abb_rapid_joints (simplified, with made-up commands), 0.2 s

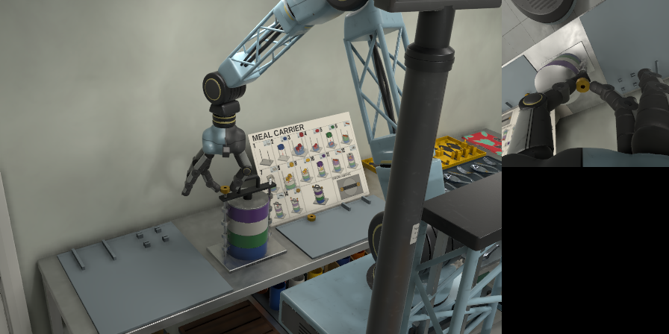R joints 6 23 16 113 -7 45 -45, 635 80 247, -1 1 -100, 51 86 1, 23, tips 0 -29 176, 30 99 175, 0 17 178, -30 95 176. Torso joints 554. Base. Camera -506 774 972, 74 -51 -45, -56 -83 2
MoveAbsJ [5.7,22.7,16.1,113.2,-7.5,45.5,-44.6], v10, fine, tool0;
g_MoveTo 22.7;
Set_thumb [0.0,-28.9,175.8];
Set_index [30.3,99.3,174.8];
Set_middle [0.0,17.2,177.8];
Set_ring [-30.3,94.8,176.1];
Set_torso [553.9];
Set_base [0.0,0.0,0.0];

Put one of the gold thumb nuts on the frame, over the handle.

MoveAbsJ [5.3,23.0,15.8,113.3,-7.9,45.3,-44.1], v20, fine, tool0;
g_MoveTo 7.9;
Set_thumb [0.0,-19.2,172.9];
Set_index [30.3,98.9,175.0];
Set_middle [0.0,2.9,172.6];
Set_ring [-30.3,94.4,176.3];
Set_base [0.1,0.0,0.0];
